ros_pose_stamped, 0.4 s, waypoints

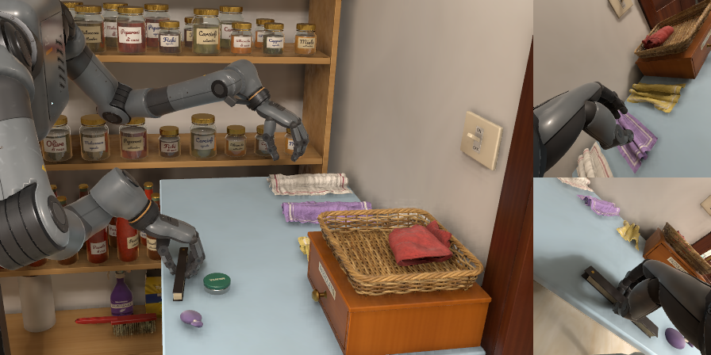R 359 -90 20, 8 0 -100, 100 6 8, 13, tips 17 32 123, 25 63 125, 6 61 124, -14 59 121. L 621 150 182, 12 -7 -99, -89 44 -14, 32, tips 17 -22 123, 26 -71 125, 6 -71 124, -15 -71 121. Base. Camera 342 -1144 630, 17 92 -36, 99 -16 4
right_pose: {position: {x: 0.3592, y: -0.0902, z: 0.0205}, orientation: {x: 0.687, y: 0.726, z: 0.026, w: 0.027}}
right_gripper: {position: 0.0134}
right_thumb: {thumb_x: 0.0171, thumb_y: 0.0318, thumb_z: 0.1234}
right_index: {index_x: 0.0249, index_y: 0.0628, index_z: 0.1246}
right_middle: {middle_x: 0.0056, middle_y: 0.0606, middle_z: 0.1243}
right_ring: {ring_x: -0.0136, ring_y: 0.0585, ring_z: 0.1208}
left_pose: {position: {x: 0.6207, y: 0.1497, z: 0.1823}, orientation: {x: -0.524, y: 0.849, z: -0.063, w: 0.033}}
left_gripper: {position: 0.0317}
left_thumb: {thumb_x: 0.0169, thumb_y: -0.0225, thumb_z: 0.1235}
left_index: {index_x: 0.0257, index_y: -0.0705, index_z: 0.1248}
left_middle: {middle_x: 0.0056, middle_y: -0.0707, middle_z: 0.1244}
left_ring: {ring_x: -0.0147, ring_y: -0.0709, ring_z: 0.1206}
base: {forward: 0.0000, left: 0.0000, turn_left: 0.000}

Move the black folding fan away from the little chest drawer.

right_pose: {position: {x: 0.3592, y: -0.0903, z: 0.0205}, orientation: {x: 0.687, y: 0.726, z: 0.026, w: 0.027}}
right_gripper: {position: 0.0202}
right_thumb: {thumb_x: 0.0171, thumb_y: 0.0282, thumb_z: 0.1234}
right_index: {index_x: 0.0250, index_y: 0.0669, index_z: 0.1246}
right_middle: {middle_x: 0.0056, middle_y: 0.0648, middle_z: 0.1242}
right_ring: {ring_x: -0.0137, ring_y: 0.0620, ring_z: 0.1208}
left_pose: {position: {x: 0.6206, y: 0.1496, z: 0.1824}, orientation: {x: -0.524, y: 0.849, z: -0.063, w: 0.033}}
left_gripper: {position: 0.0316}
left_thumb: {thumb_x: 0.0170, thumb_y: -0.0224, thumb_z: 0.1234}
left_index: {index_x: 0.0256, index_y: -0.0706, index_z: 0.1248}
left_middle: {middle_x: 0.0056, middle_y: -0.0713, middle_z: 0.1246}
left_ring: {ring_x: -0.0149, ring_y: -0.0715, ring_z: 0.1207}
base: {forward: 0.0001, left: 0.0000, turn_left: 0.000}
